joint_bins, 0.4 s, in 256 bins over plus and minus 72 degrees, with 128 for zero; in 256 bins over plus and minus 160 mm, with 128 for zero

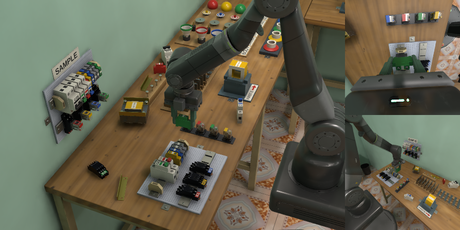R joints -10 31 98 1 51 -81, 491 9 129, -1 1 -100, -100 -1 1, 51. Torso joints 465. Base. Camera 62 1037 1058, 32 -71 -63, -92 -39 -3

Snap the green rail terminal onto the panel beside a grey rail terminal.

125 135 130 127 119 133 94 128 128 128 128
